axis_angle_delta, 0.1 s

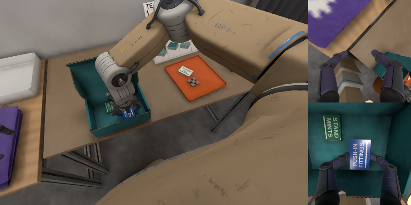R 398 -116 30, 21 -5 -98, -22 -98 0, 45, tips 0 -31 145, 0 31 146. L 441 270 147, 37 -19 -91, 52 -77 38, 60, tips 0 39 146, 0 -38 146. Base. Head -34 57. Camera 77 -38 590, 44 -31 -84, -56 -83 0

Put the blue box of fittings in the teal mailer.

right position: 0.0 -0.1 -0.8; rotation: 0.72 -0.68 0.12 0.2; gripper: 3.0; thumb: 0.0 2.9 -1.0; index: 0.0 -4.1 -1.7
left position: 0.0 0.0 0.0; gripper: 6.0; thumb: 0.0 0.0 0.0; index: 0.0 0.0 0.0
base: 0.0 0.0 0.0
